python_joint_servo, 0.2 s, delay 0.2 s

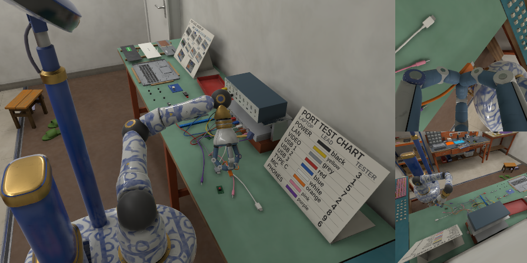R joints -85 87 -107 99 48 100 136, 406 140 956, -11 -56 -82, -92 -25 30, 0, tips 0 -9 133, 4 3 131, -8 6 133. Torso joints 481. Base. Camera 28 -630 1722, 27 78 -57, 94 -34 -3
arm.servo_j([-1.483, 1.516, -1.860, 1.737, 0.846, 1.746, 2.369])
arm.gripper.move(0.000)
arm.move_thumb(0.000, -0.009, 0.133)
arm.move_index(0.004, 0.003, 0.131)
arm.move_middle(-0.008, 0.006, 0.133)
torso.move(0.481)
base.move(0.000, 0.000, 0.000)

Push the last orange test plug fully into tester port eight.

arm.servo_j([-1.545, 1.407, -1.949, 1.557, 0.764, 1.718, 2.172])
arm.gripper.move(0.010)
arm.move_thumb(0.000, 0.007, 0.120)
arm.move_index(-0.015, -0.008, 0.113)
arm.move_middle(0.013, -0.008, 0.112)
